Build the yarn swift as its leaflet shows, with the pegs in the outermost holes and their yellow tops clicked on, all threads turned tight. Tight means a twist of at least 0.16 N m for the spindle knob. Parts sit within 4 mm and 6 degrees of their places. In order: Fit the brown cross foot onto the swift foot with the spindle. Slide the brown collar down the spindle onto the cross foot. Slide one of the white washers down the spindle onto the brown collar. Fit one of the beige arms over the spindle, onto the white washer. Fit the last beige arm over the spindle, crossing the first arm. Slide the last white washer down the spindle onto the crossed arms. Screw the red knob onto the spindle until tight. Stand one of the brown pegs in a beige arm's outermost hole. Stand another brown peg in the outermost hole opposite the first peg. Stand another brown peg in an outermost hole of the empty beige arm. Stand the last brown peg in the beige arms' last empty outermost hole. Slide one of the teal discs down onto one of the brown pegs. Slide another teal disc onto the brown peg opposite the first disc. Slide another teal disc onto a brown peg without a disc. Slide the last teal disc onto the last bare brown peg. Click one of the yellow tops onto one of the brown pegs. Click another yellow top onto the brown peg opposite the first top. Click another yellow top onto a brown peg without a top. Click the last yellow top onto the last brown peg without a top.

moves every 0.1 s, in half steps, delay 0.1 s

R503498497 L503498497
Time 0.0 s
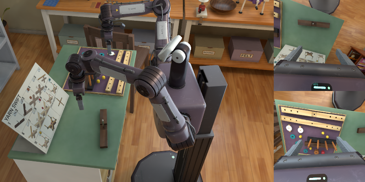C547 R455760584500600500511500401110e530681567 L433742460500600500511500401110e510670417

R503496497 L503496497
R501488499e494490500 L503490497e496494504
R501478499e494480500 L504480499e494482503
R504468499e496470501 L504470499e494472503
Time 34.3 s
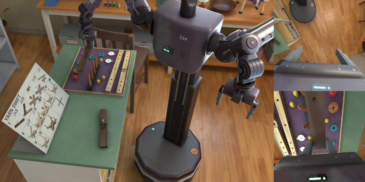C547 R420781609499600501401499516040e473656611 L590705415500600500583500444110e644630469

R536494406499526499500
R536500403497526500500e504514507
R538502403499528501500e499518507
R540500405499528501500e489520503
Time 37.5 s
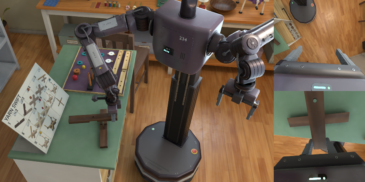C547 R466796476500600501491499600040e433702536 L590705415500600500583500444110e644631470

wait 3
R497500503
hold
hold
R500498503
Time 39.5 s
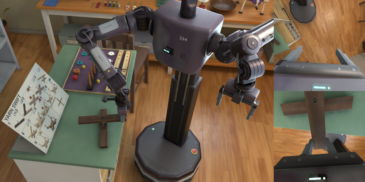C547 R478800478500600500491500600040e435704530 L590706415500600500583500444110e644630470

R499512501
hold
hold
hold
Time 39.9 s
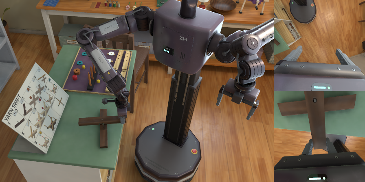C547 R478803477500600500491500600040e435705529 L590706415500600500583500444110e644630470

R500516503
R500536503
R501542501
R501540501
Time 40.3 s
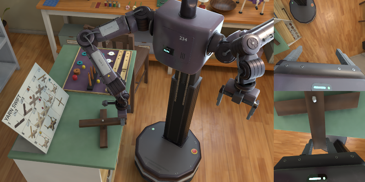C547 R478809478500600501491499600040e436708529 L590705415500600500583500444110e644631470

R500540503
R500540503
R499530501
R497518503
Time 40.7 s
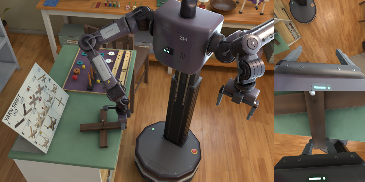C547 R478817478500600501491499600040e437711528 L590705415500600500583500444110e644631470

R483508503
R468502505
R468498505
R476498505500500500513
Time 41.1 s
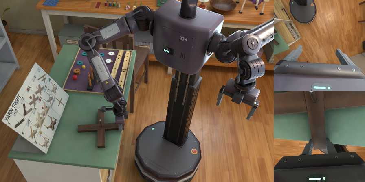C547 R473819478500600500491500600040e437711530 L590706415500600500583500444110e644631470

hold
R497498503
hold
hold
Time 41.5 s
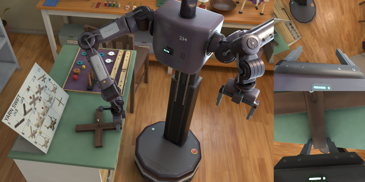C547 R472819478500600500491500600053e436711531 L590705415500600500583500444110e644630470

hold
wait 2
R501482501e496488499
R496464504e490476504
R468454522500494500500
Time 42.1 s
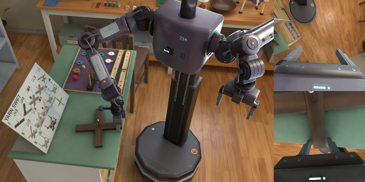C547 R472816478500600500491500600053e435708532 L590706415500600500583500444110e644631470

R441454540500488500505
R423468556500484500500
R414484565500482500500
R415492567500480500500
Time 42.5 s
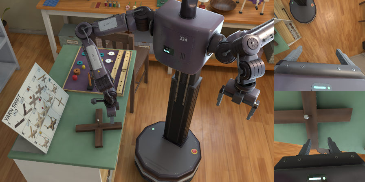C547 R460809486500600500483500599055e432702543 L590706415500600500583501444110e644631470

R417492567500480500500
R422490572500482500500
R424490574500482500500
R427492577500482500500
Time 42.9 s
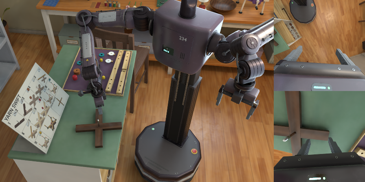C547 R442807501500600500469500595058e431697563 L590705415500600500583500444110e644631470

R429492581500482500500
R433492583500480500500
R436490583500480500500
R440490587500482500500
